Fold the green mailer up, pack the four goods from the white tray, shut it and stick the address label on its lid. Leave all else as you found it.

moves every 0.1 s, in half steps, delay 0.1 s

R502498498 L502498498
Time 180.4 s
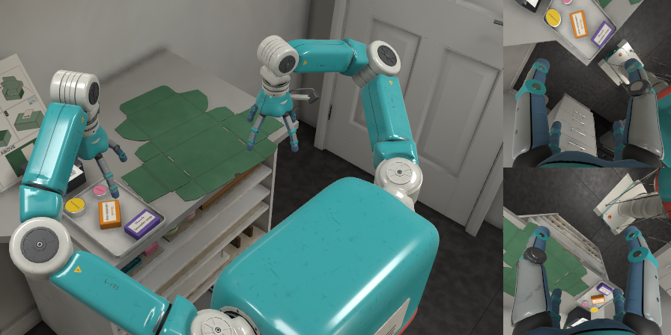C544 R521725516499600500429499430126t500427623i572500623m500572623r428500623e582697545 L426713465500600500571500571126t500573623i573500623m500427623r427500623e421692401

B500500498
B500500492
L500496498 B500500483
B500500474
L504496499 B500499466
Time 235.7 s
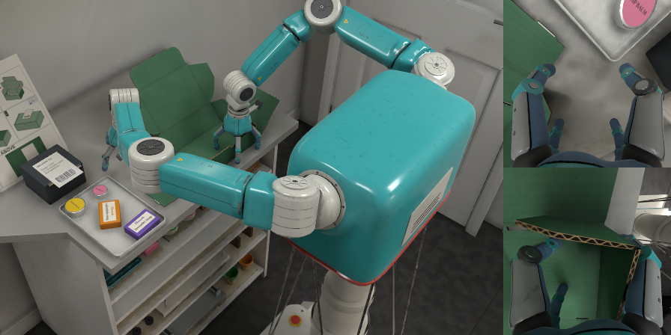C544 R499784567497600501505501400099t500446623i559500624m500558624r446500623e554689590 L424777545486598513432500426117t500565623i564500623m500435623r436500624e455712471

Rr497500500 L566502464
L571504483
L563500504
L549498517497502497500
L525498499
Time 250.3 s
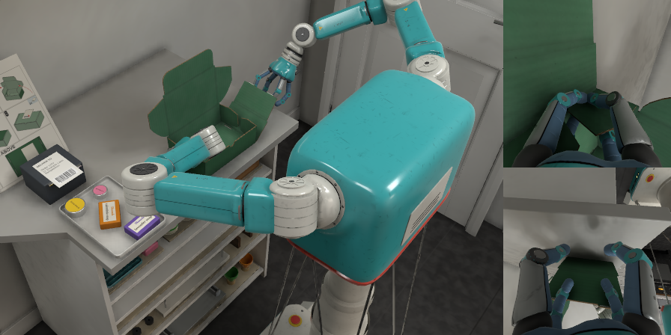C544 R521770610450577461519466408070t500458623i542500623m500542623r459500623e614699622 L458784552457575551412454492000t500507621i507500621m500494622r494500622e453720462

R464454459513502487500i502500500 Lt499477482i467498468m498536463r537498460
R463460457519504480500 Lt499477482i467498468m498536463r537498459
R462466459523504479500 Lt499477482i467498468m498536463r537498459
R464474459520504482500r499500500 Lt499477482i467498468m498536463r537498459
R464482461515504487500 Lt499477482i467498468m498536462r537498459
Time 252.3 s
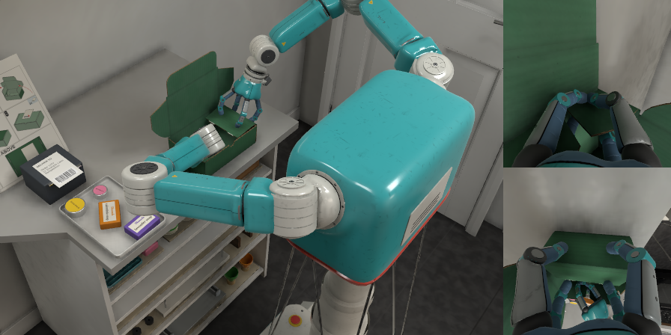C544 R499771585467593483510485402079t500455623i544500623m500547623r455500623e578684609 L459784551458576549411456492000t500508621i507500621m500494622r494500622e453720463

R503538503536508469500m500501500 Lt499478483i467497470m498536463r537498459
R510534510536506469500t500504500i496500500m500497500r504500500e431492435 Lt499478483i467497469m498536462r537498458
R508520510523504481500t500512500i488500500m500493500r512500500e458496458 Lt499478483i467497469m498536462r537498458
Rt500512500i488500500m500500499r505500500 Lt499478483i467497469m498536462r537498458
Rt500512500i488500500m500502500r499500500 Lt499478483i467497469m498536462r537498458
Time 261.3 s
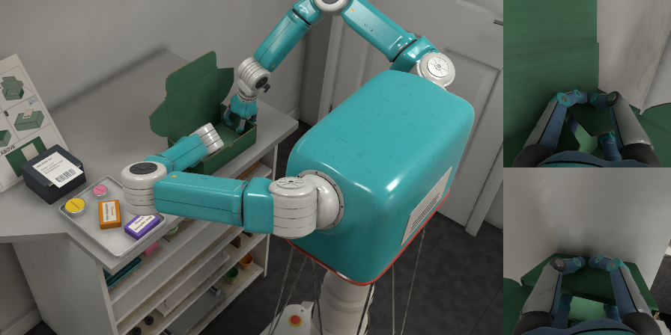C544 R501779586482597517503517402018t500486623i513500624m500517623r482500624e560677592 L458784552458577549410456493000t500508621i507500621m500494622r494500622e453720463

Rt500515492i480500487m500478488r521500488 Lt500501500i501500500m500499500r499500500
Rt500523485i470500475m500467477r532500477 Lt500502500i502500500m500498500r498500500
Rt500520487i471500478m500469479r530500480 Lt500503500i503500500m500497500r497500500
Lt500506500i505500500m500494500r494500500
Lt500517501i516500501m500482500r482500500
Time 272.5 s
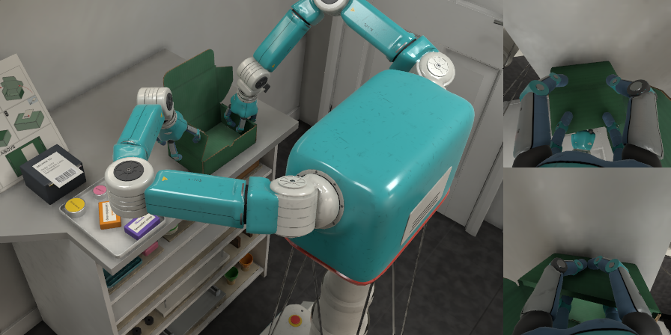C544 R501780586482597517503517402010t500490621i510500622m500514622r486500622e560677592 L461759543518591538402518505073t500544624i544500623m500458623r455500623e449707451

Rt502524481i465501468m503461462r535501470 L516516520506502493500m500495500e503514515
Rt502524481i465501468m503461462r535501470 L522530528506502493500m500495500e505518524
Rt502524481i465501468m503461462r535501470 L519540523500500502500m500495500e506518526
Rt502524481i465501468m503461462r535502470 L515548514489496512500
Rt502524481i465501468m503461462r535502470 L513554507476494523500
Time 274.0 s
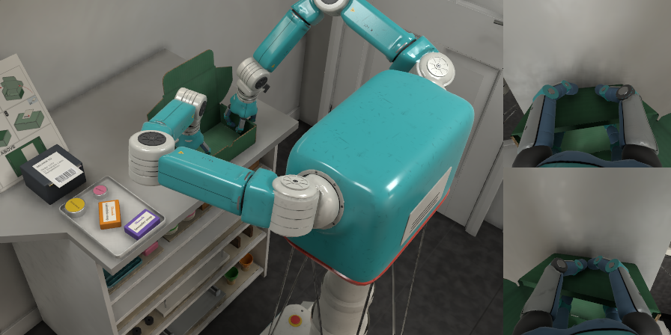C544 R500779586482597517503517402010t500491621i510500622m500514622r486500622e560677592 L464780547490599510400490499055t500521623i523500623m500452623r462500623e456708473

Rt502524481i465502468m504461462r535502470 L500498498t500493496i488500494m500518498r519500496
Rt502524482i465502469m504461462r535502471 L502498498t500484488i476500483m500537490r536500485
Rt502520486i469502475m504464469r530502477 Lt500479484i472500477m500541485r541500479
Rt502519487i471502477m505466471r529502479 Lt500485490i479500485m500525491r529500486
Rt502522484i468502473m504463465r532502475 Lm500514496r521500491
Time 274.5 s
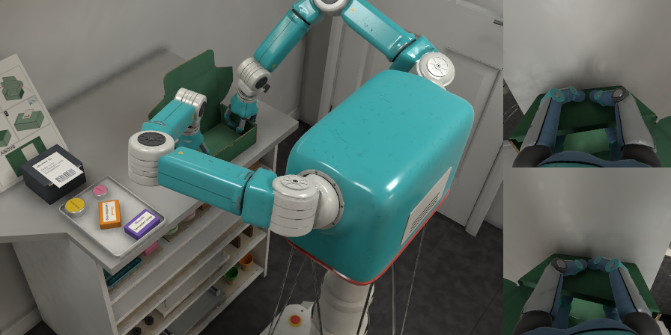C544 R501780586483597517504518402010t500490622i510500622m500514622r486500622e560677592 L464780547490599510401490498014t500508616i508500616m500480617r483500617e455708473

Rt502524481i465502468m504461461r535502471 Lt500491494i483500487m500510496r518500490
Rt502524481i465502468m504461461r535502471 Lt500489492i479500484m500515493r522500487
Rt502524481i465502468m504461462r534502471 Lt500487490i478500482m500518491r524500484
Rt502524481i465502468m504461462r534502471 Lm500517491
Rt502524481i465502468m504461462r534502471 Lt500489492i479500484m500516492r522500486
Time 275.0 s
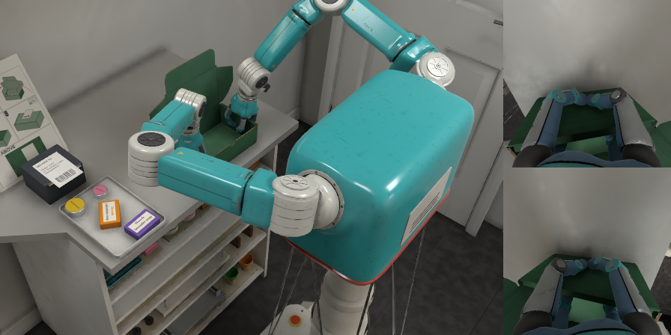C544 R501780586482597517504518402010t500491621i510500622m500514622r486500622e560677592 L464780547490599510400490499013t500507616i508500616m500481618r483500618e456708473

Rt502524481i465502468m504461462r534502471 L505492503t500498498i490500494m500509497r513500494
Rt502524481i465502468m504461462r534502471 L505490503t500512505i508500504m500498503r498500503
Rt502524481i465502468m504461462r534502471 L505490503t500519506i518500506m500492505r490500505
Rt502524481i465502468m504461462r534502471 L506490501t500519506i520500506m500491505r489500505
Rt502524482i465502469m504461462r534502472 Li518500504
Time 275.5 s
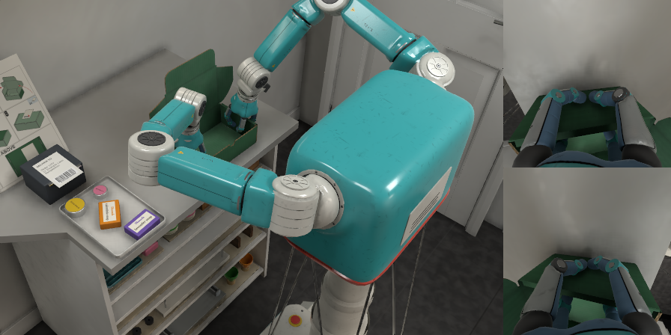C544 R501780586482597516504517402010t500491621i510500622m500514622r486500622e560677592 L464779547490599510400490499030t500521621i518500621m500477622r479500621e456708473

Rt502520486i469502475m505464469r530502478 Lt500504501i507500502m500497501r496500501
Rt502516490i474502482m505469475r525502484 Lt500499500i501500500r499500500
Rt502516490i474502482m505469475r525502484 Lt500499500i498500500
Rt502516489i471502477m505468473r524502483 L500486498t500499500m500501500
Rt502517489i470502477m505468474r524502484 L500456498
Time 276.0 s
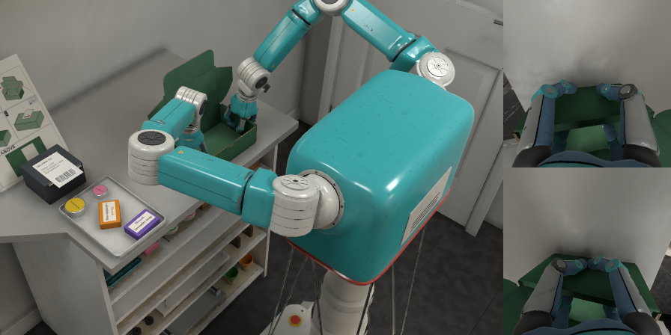C544 R501780586482597517503517402010t500490622i510500622m500514622r486500622e560677592 L465779547490599510400490498041t500527623i528500623m500473623r473500623e456708473

Rt502517489i470502477m505468474r524502484 L502436498t500499499i498500499m500502499r502500499
Rt502517489i471502478m505468473r524502484 L502442500498500498500t500494498i491500497m500510497r509500497
Rt502517489i471502478m505467473r524502484 L500460500495500495500t500495500i495500500m500505500r505500500
Rt502517489i471502477m505467473r524502484 L500474502492500492500t500497501
Rt502517489i471502477m505467473r524502484 L502484502488500489500t500493501i493500501m500502501r507500501
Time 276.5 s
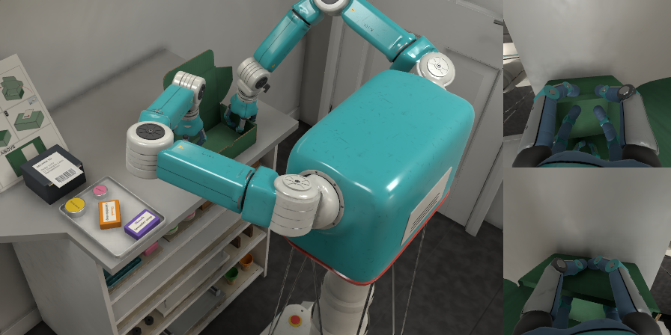C544 R501780586482597517503518402010t500490622i510500622m500514622r486500622e560677592 L464766547493599508400493498030t500522622i522500622m500479622r478500622e456701473

Rt502517489i472502478m506467473r524502484 L502490500488500489500t500496500i496500500m500504500r503500500
Rt502517489i471502478m506467473r524502484 L502492500492500492500t500495500i495500500m500505500r504500500
Rt502517489i471502477m506467473r524502484 L502498500t500495500i495500500m500505500r504500500
Rt502517489i471502477m506467473r524502484 L500502498498500500500m500505500
Rt502517489i471502477m506467473r524502484 L500504498t500495500i495500500m500505500r504500500
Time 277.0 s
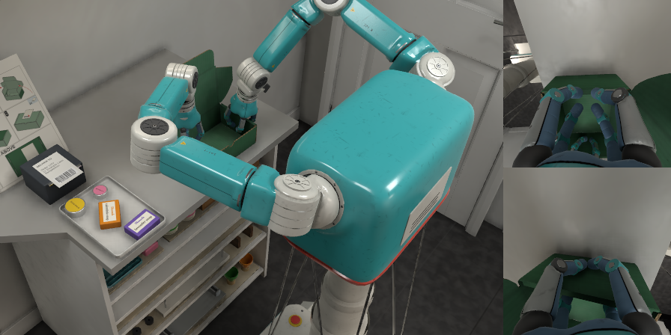C544 R501780586482597517503518402010t500490622i510500622m500514622r486500622e560677592 L465765548500600501400500499020t500516623i517500623m500483623r483500623e457702476

Rt502517489i471502477m506467473r524502484 Lt500495500i495500500m500505500r505500500
Rt502517489i471502477m506467473r524502484 L502500498t500495500i495500500m500505500r505500500
Rt502517489i471502478m506467473r524502484 Lt500495500i495500500m500505500r505500500
Rt502517489i471502478m506467473r524502484 Lt500495500i494500500m500505500r505500500
Rt502517489i471502477m506467473r524502484 Lt500495500i494500500m500506500r505500500
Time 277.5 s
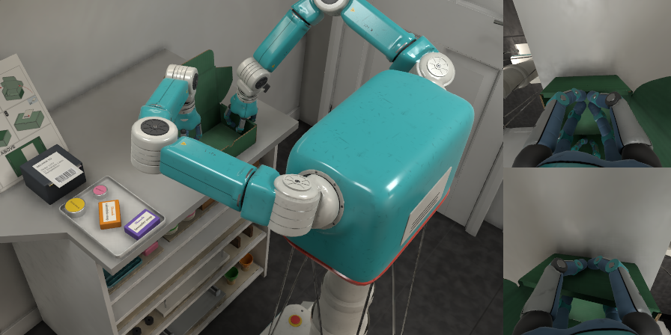C544 R501780586482597517503518402010t500490622i510500622m500514622r486500622e560677592 L465766548500600500400500499006t500509623i510500623m500489623r489500623e457702476

Rt502517489i471502477m506467473r524502484 L500498500t500495500i494500500m500506500r505500500
Rt502517489i471502478m506467473r524502485 L500504500m500506499r506500499
Rt502517489i471502478m506467473r524502485 L502508498t500491496i487500493m500512494r512500494
Rt502517489i471502478m506467473r524502485 L502510498t500482489i475500483m500524484r524500484
Rt502517489i471502477m506467473r524502484 L502514498t500477484i468500475m500530476r530500477
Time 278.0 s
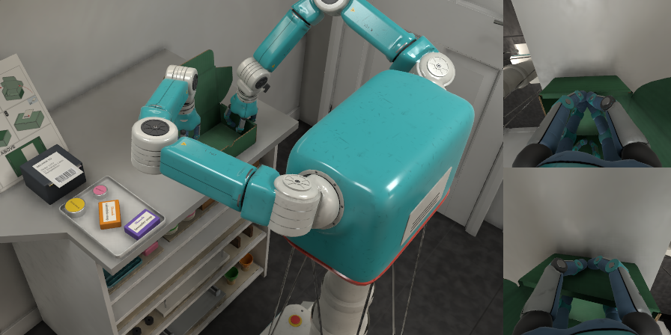C544 R501779586482597517503518402010t500490622i510500622m500514622r486500622e560677592 L465767548500600500400500499000t500506625i507500625m500493625r492500625e457703476

Rt502518488i469502474m506466471r525502483 L502516500t500468472i457500456m500540457r540500458
Rt502521485i466502470m505464468r529502479 L500522500t500472477i461500464m500537464r536500466
Rt502523483i464502467m505462464r532502475 L500526500t500476482i465500472m500533472r532500473
R500498500t502524481i465502468m505461461r533502472 L500498500t500480486i470500478m500528478r527500479
Rt502524481i465502468m505461461r533502472 Lt500484489i476500484m500523484r522500485
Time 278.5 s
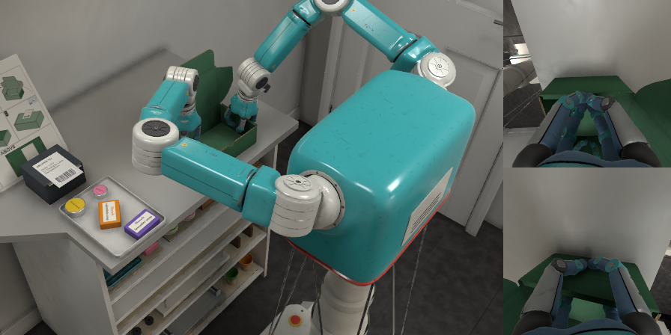C544 R501779586482597517503518402010t500491622i510500622m500514622r486500622e560677592 L465767548500600501400500499000t500504624i506500624m500495624r494500623e457703476

Rt502524482i465502469m505461462r533502473 Lt500486491i479500486m500520487r519500488
Rt502524482i465502469m505461462r533502473 Lt500485491i477500485m500521486r520500487
Rt502524482i465502469m505461461r533502473 Lt500484489i476500483m500522484r522500485
R500498500t502524482i465502469m505461461r533502473 Lt500483489i475500483m500523484r523500484
Rt502523482i466502470m505461462r533502474 Lt500482488i474500481m500524482r524500483
Rt502522484i467502472m505462465r531502476 Lt500480487i472500479m500527480r526500481
Rt502524482i465502469m505461461r533502473 Lt500480486i471500478m500527479r527500480
Rt502524482i465502469m505461461r533502473 Lt500479486i470500477m500528478r528500479
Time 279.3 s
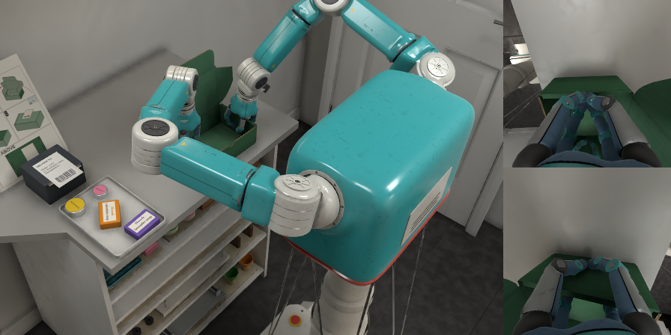C544 R501780586482597516503517402010t500491621i510500622m500514622r486500622e560677592 L465767548500600500400500499000t500505624i506500625m500495624r494500624e457703476

Rt502524482i465502469m505461461r533502473 Lt500478485i469500476m500529477r529500478
Rt502523482i465502469m505461461r533502473 Lt500478484i468500474m500530475r530500476
Rt502523482i465502469m505461461r533502473 Lm500530476
Rt502523482i465502469m505461461r533502473 Lt500477483i468500473m500531474r530500475
Rt502523482i465502469m505461461r533502473 Lt500476482i466500471m500532472r532500473
Rt502523482i465502469m505461461r533502474 Lt500475481i465500470m500533471r533500472
Rt502523482i465502469m505461461r533502474 Lt500475480i464500468m500534469r534500470
Rt502523482i465502469m505461461r533502474 Lt500474479i464500467r534500469
Rt502523482i465502469m505461461r533502474 Lt500473479i463500465m500535467r535500468
Rt502518487i472502478m502467472r526502481 L500494498t500473478i462500464m500536466r536500467
Rt501507496i489501494m502487493r510501495 L492466490500504498500t500479484i470500474m500529475r529500476
Rt500499500i501500500m500501500r499500500 L479440477500508500500t500492494i486500490m500512491r513500491
Rt500498500i502500500m500502500r498500500 L453452453500516500500t500510499i508500498m500491499r492500499
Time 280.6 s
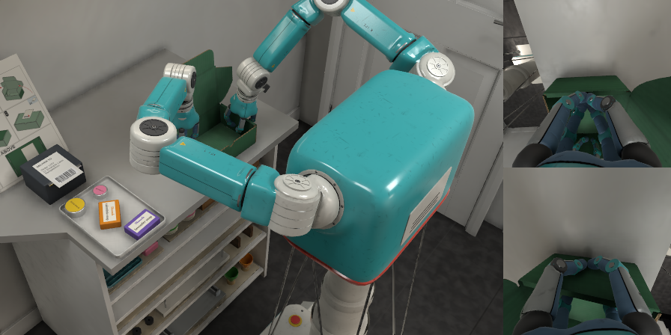C544 R501780586482597517503517402012t500489622i511500622m500515622r485500622e560677592 L462761545500600500400500502000t500505624i506500624m500495624r494500624e456700473

R502492498t500497500i504500500m500503500r497500500 L434480430500524500500t500504500i502500499m500497500r498500500
R500458498t500496500i504500500m500504500r496500500 L423496421500528500500t500510500i509500499m500490500r491500500
R500422498t500489500i512500500m500510500r490500500 L422498419500530500500t500504500i504500500m500495500r496500500
R509410504498500500500t500489501i513500500m500510500r489500500 L424498419500528500500t500511500i512500500m500488500r488500500
R520416513494500499500t500492501i509500501m500505501r492500501 L426500420500528500500t500503500i504500500m500496500r496500500
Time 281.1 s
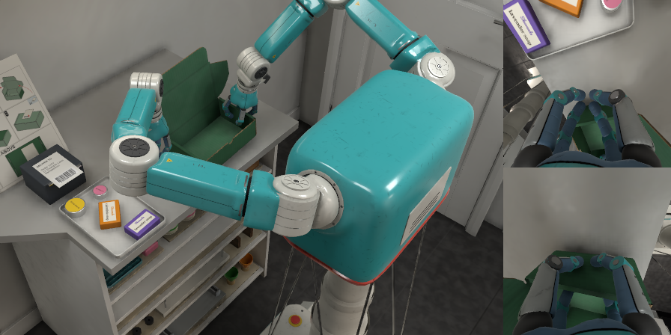C544 R501767587483597516503517402031t500479622i520500622m500523622r477500622e565670593 L442759525501600500404501527016t500515623i514500623m500485623r485500623e449698453

R535430526486500497500t500497501i503500501m500501501r499500501 L423500421500528500500t500510500i511500500m500490500r489500500
R552446541480500496500r502500501 L422498421500528502500t500503500i504500500m500496500r496500500
R565452549476498497500r503500500 L422500421500530502500t500511500i512500500m500488500r489500500
R568454552474498496500m500499500 L425506422500530500500t500503500i504500500m500496500r496500500
R567456550475500494500 L446530441500520500500t500511500i511500500m500489500r489500500
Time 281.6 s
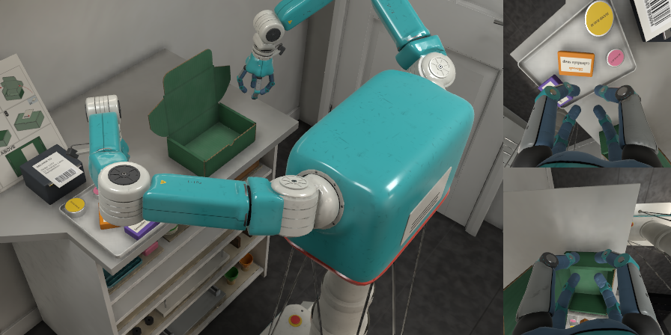C544 R515752597485599498504499400035t500476623i524500623m500524623r476500623e587666607 L421760503501600500415501552039t500526623i526500623m500474623r474500623e448699436

R561458547479500495500 L469548466500512502500t500516500i516500500m500484500r484500500
R539474529486498497500 L487536485t500523500i523500500m500476500r476500500
R514490509 Lt500519500i520500500m500480500r480500500
hold
hold
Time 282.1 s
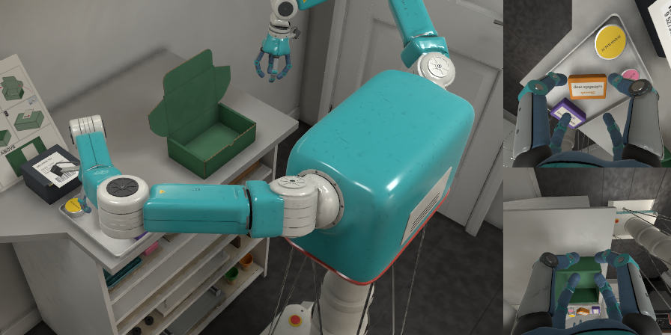C544 R524746604488598487505488401034t500476623i524500623m500524623r476500623e598668611 L417767498500600500417500556084t500549623i548500623m500452623r452500623e448702434

hold
hold
L502494500
hold
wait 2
L508528500500498500500
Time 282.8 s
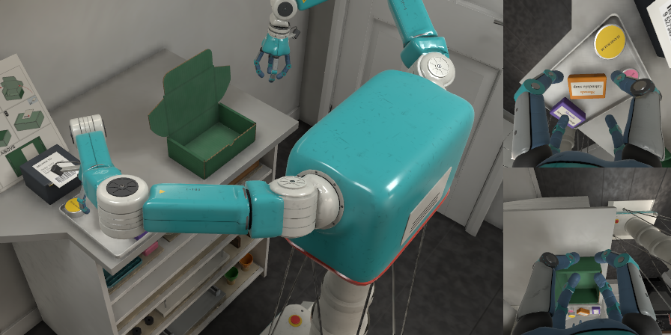C544 R524746604488599488505488401034t500476623i524500623m500524623r476500623e597668611 L417767498500600500417500556090t500552623i552500623m500449623r449500623e448702434

L516558504500496500500
L514560503500496500500
L506546499
L503538497
L502530498
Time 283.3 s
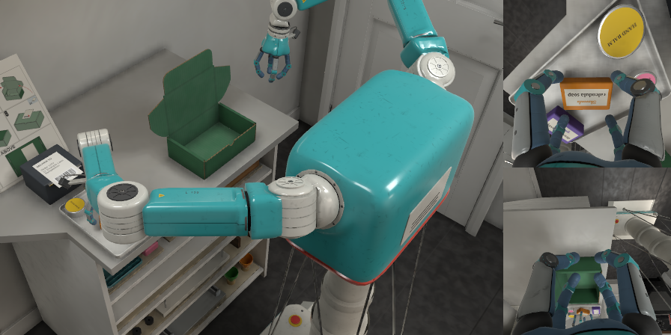C544 R524746604488599488505488401034t500476623i524500623m500524623r476500623e597668611 L419780499500600500416500554090t500552623i552500623m500449623r449500623e448709435

L502516498
hold
L502500498
Lt500491500i491500500m500508500r508500500
Lt500487500i488500500m500512500r512500500
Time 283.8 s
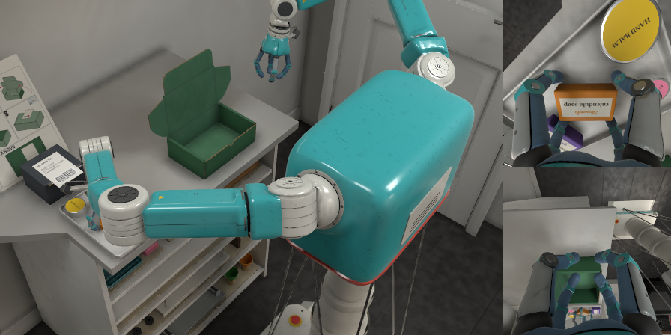C544 R524746604488599488505488401034t500476623i524500623m500524623r476500623e597668611 L419784499500600500416500554089t500552623i551500623m500450623r449500623e448710436

Li488500500m500512500r512500500
Lt500495500i489500500m500510500r511500500
Lt500489498i482500497m500518497r518500497
Lt500476493i465500489m500535489r535500489
Lt500466487i453500478m500547478r547500478
hold
Lr545500479
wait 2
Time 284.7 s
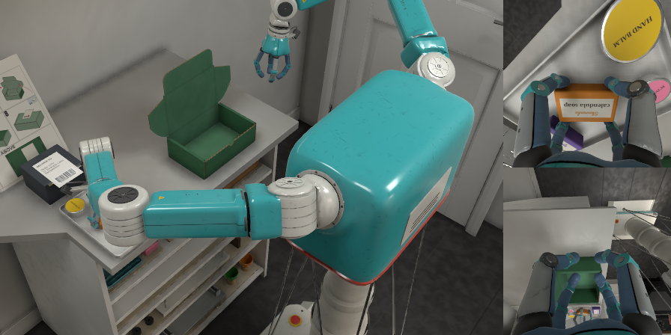C544 R524746604488599488505488401034t500476623i524500623m500524623r476500623e597668611 L419784499500600500416500554069t500541623i541500623m500459623r458500623e448711436

L500450498
Re502500500 L502406500e500450490
L509394506500498500500e502448492
L519412515500496500500e501460504
L534438532500492500500e500474518
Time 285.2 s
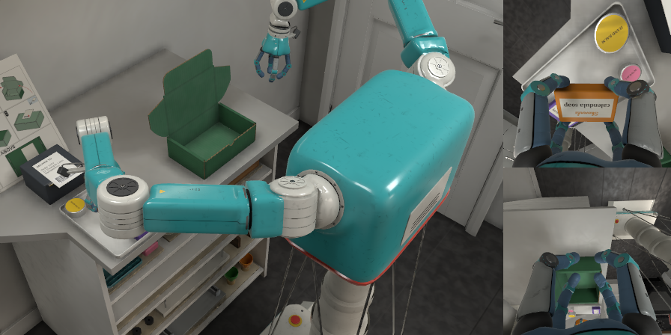C544 R524746604488599488505488401034t500476623i524500623m500524623r476500623e598668611 L420767500500600500415500553069t500541623i541500623m500459623r458500623e448703434

L550460550500486498500e501482533
L563478566500484498500
L572490572498482500500
L575490576500482500500
L575494576500482500500
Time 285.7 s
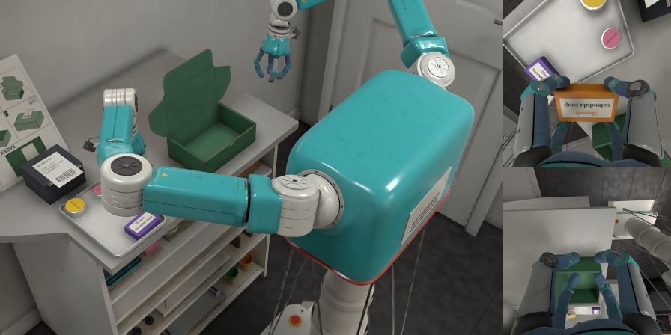C544 R524746604488599488505488401034t500476623i524500623m500524623r476500623e597668611 L435760517500600500409501541069t500541623i541500623m500459623r458500623e448698444

L575494576500482500500
L575496576500482500500
L575494574502482500500
L575494574502482500500
R502496498 L573494574500480500500
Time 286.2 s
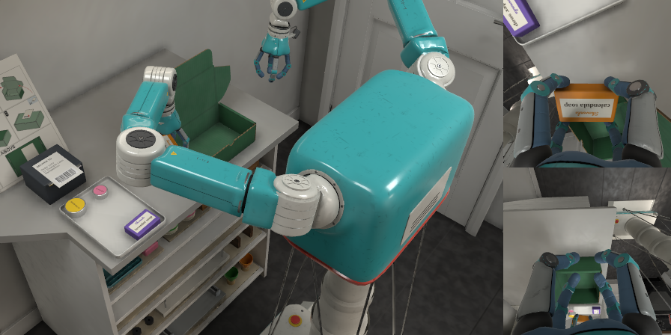C544 R524746604488599488505488401034t500476623i524500623m500524623r476500623e598668611 L455759538500600500403500525069t500541623i541500623m500459623r458500623e452699464

L575494574500480500500
L575494576500482500500
L575494576500482500500
L575496574502482500500
L574498572502482500500
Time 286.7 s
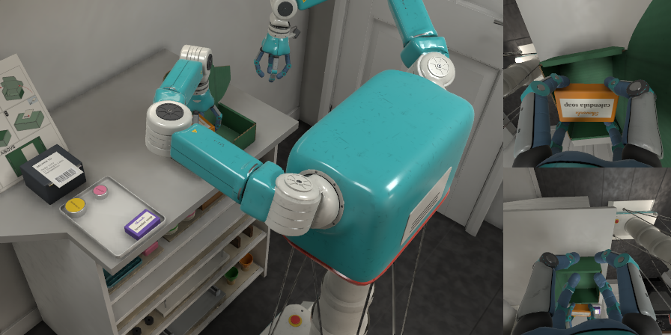C544 R524746604488599488505488401034t500476623i524500623m500524623r476500623e598668611 L477759562501600500400501505069t500541623i541500623m500459623r458500623e467700490

L563504566500484500500
L552518553500488500500
L534546532502492500500
L515568514
L505574503
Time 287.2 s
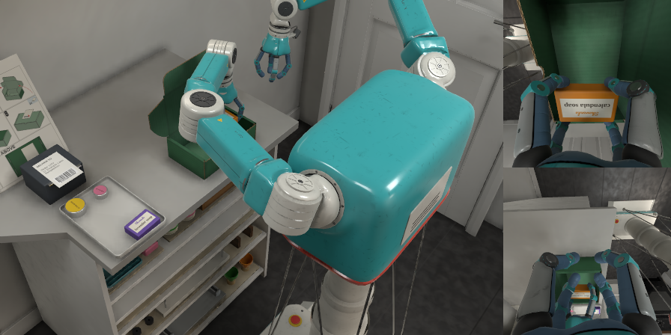C544 R524746604488599488505488401034t500476623i524500623m500524623r476500623e598668611 L489766574500600500400500495069t500541623i541500623m500459623r458500623e480704502

L502570498
L502558498
L502546498
L500524498
hold
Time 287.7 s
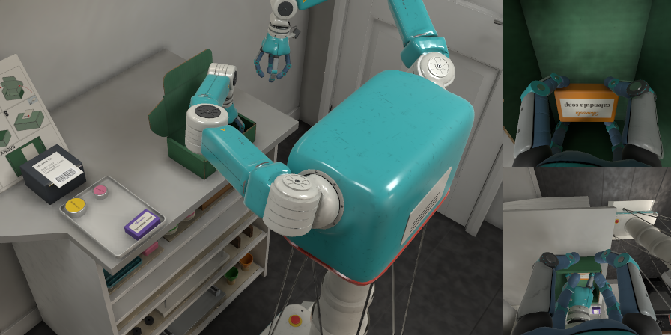C544 R524746604488599488505488401034t500476623i524500623m500524623r476500623e598668611 L489783574501600500400501495069t500541623i541500623m500459623r458500623e483714503

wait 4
L500498498
hold
hold
hold
Lt500484496i475500493m500525493r525500493
L500498498t500501500i499500500m500501500r501500500
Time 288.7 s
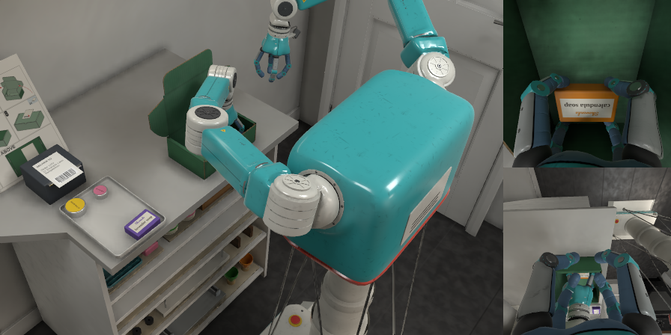C544 R524746604488599488505488401034t500476623i524500623m500524623r476500623e598668611 L489784574500600500400500495069t500541623i541500623m500459623r458500623e483715503

Lt500501500i501500500m500499500r499500500
Lt500502500i502500500m500498500r498500500
Lt500503500i503500500m500497500r497500500
Lt500507500i507500500m500493500r493500500
Lt500510500i509500500m500491500r490500500
Lt500507500r493500500
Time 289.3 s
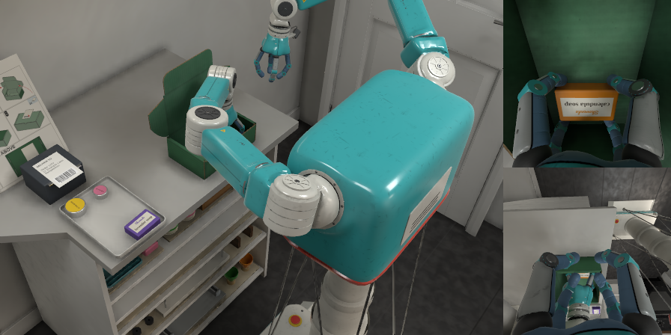C544 R524746604488599488505488401034t500476623i524500623m500524623r476500623e598668611 L489784574500600500400501495079t500546623i546500623m500454623r453500623e483715503

Lt500503500i503500500m500497500r497500500
hold
L502498498t500499500r501500500
hold
L502480498
L502444498
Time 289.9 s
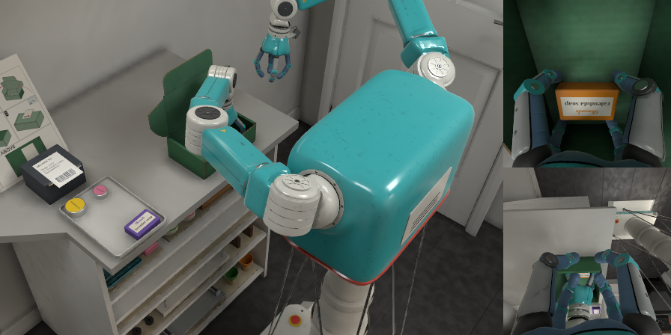C544 R524746604488599488505488401034t500476623i524500623m500524623r476500623e598668611 L489784574500600500400501495091t500552623i552500623m500447623r448500623e483715503

L500418500
L500410500
L498418491
L488430479
L477450458500498500500
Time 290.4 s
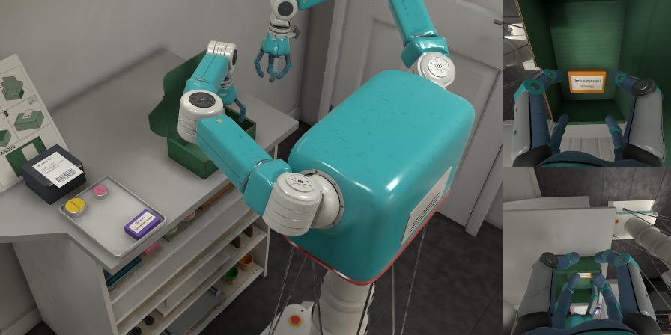C544 R524746604488599488505488401034t500476623i524500623m500524623r476500623e598668611 L488763573500600500400500495091t500552623i552500623m500448623r448500623e479704502

L463472436
L455490420i499500500m500501500
L450498413498498500500
L448498410
L450498411
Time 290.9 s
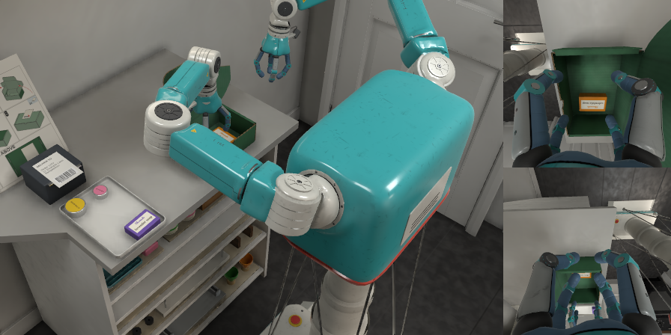C544 R524746604488599488505488401034t500476623i524500623m500524623r476500623e598668611 L477759553500600500400500494091t500552623i552500623m500448623r448500623e463699485

L450498411t500499500r501500500
L448498412500498500500
L448498412
L450498411
L450498411498498500500i499500500m500501500
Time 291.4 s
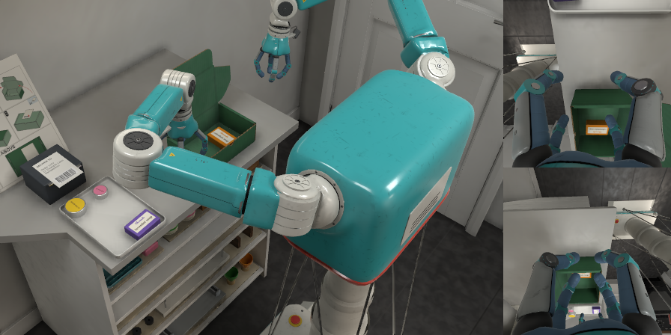C544 R524746604488599488505488401034t500476623i524500623m500524623r476500623e598668611 L463759529500600501400500493090t500551623i552500623m500448623r448500623e451697461

L448498410
L448498410
L450496411500498500500
L448498410r501500500
L447502410
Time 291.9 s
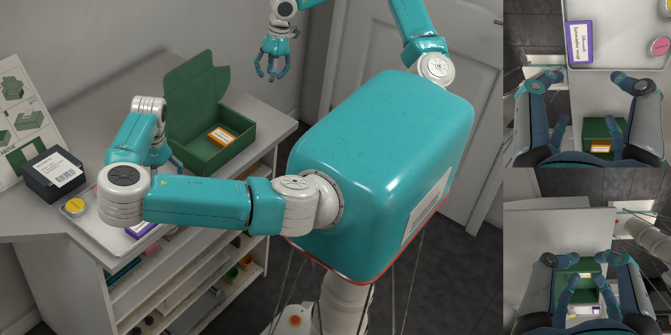C544 R524746604488599488505488401034t500476623i524500623m500524623r476500623e598668611 L449759505500600500400500491089t500551623i551500623m500449623r448500623e448696435

L456518424e511494433
L474540453
L489542477
hold
L500502498
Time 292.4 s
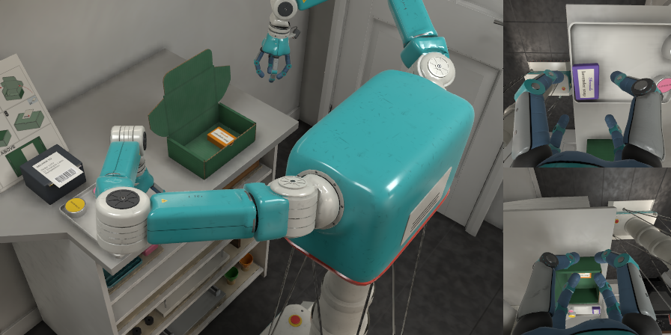C544 R524746604488599488505488401034t500476623i524500623m500524623r476500623e598668611 L440767490500600500400500491089t500551623i551500623m500449623r449500623e450696421

hold
hold
L502534500500496500500
L502568502500494500500
L502568500
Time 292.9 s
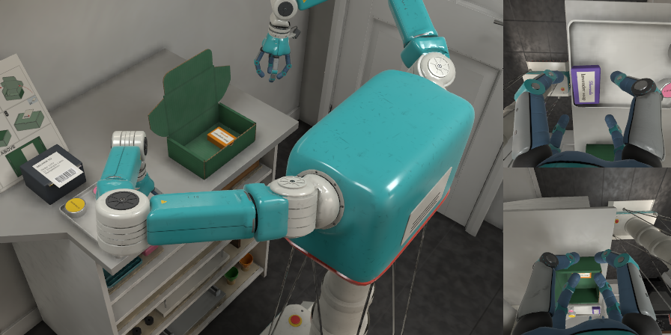C544 R524746604488599488505488401034t500476623i524500623m500524623r476500623e598668611 L441773491500600500401500489089t500551623i551500623m500449623r449500623e450698421

L502550500
L502526498
hold
hold
Lt500496500i495500500m500504500r504500500
Lt500488500i488500500m500512500r512500500
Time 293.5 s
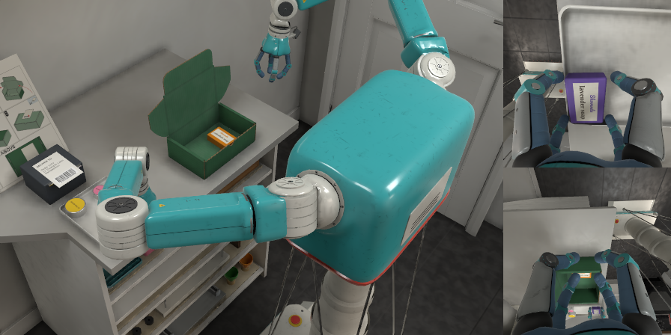C544 R524746604488599488505488401034t500476623i524500623m500524623r476500623e598668611 L441782491501600500401501488089t500551623i551500623m500449623r449500623e449704423

Li488500500m500512500r512500500
Lt500491500i501500500m500512500r512500500
Lt500495499i492500499r507500499
Lt500482496i472500493m500529494r524500493
Lt500470490i454500482m500546483r539500483
Lt500467488i452500479m500550479r543500480
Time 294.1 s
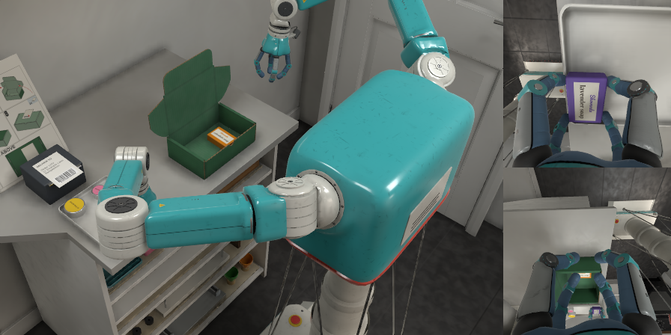C544 R524746604488599488505488401034t500476623i524500623m500524623r476500623e598668611 L441782491501600500401501489075t500541623i544500623m500453623r461500623e449704423

Lr541500481
Lm501550478
Lm501550478
Lm501550478
hold
L500492500
L498454500i453499479m501550478r540499481
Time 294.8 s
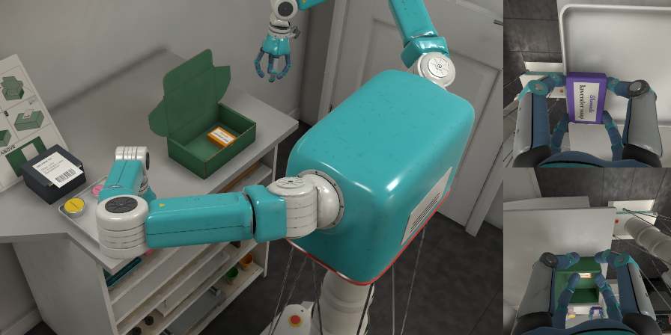C544 R524746604488599488505488401034t500476623i524500623m500524623r476500623e598668611 L441782491501600499401501489074t500540622i544500623m500453623r462500622e449704423

L500412500i453499479m501549479r541499481
L505400507i453499479m502549479r541499481
L513410517i453499479m502549479r541499481
L521434535i453499479m502549478r541499481
L530458556500502500500i455499480m502547480r541499481e494482552
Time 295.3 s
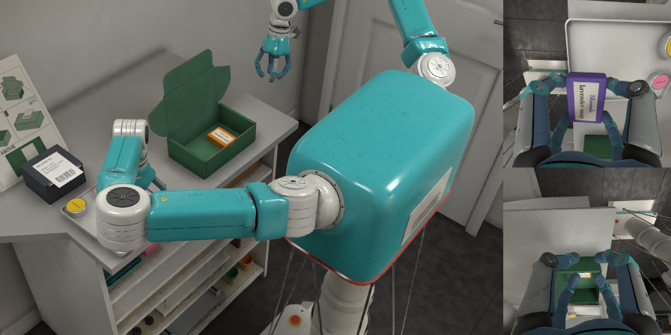C544 R524746604488599488505488401034t500476623i524500623m500524623r476500623e598668611 L443761495500600500401500488071t500540622i542500623m500455623r462500622e450695424

L539478574i455499480m502547480r541499481
L544490586500502500500i455499480m502547480r541499481
L550496589500504500500i455498480m502547480r541498481
L550496589i455498480m502547480r541498481
L550496589500502500500i455498480m502547480r541498481
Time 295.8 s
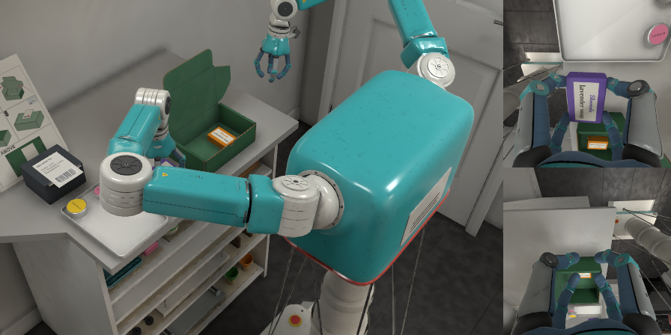C544 R524746604488599488505488401034t500476623i524500623m500524623r476500623e598668611 L453759516500600500400500491071t500540622i542500623m500455623r462500622e448695442

L550494589502502500500i455498480m502547480r541498481
L550496589502504500500i455498480m502547480r541498481
L547496591i455498480m503547480r541498481
L547496591500502500500i455498480m503547480r541498481
L548498587500502500500i455498480m503547480r541498481
